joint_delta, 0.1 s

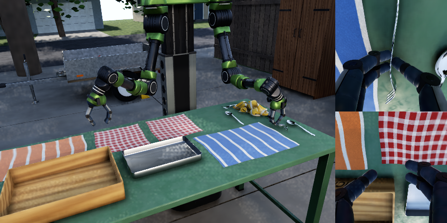R joints 52 19 103 -21 -87 -152, 378 -659 161, 0 -1 -100, -9 100 -1, 45, tips 0 -32 145, 12 31 147, -12 31 147. L joints -1 18 81 -40 -94 -101, 588 279 31, 0 0 -100, 12 99 0, 0, tips 0 9 145, 12 -8 146, -12 -7 147. Torso joints 638. Base. Camera 1563 -764 673, -86 34 -39, 39 92 -5

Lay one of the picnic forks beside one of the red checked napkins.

R500500500500500500499t500500501i500500499m500500499 L500501511499491492500t500494497i500504498m500506498
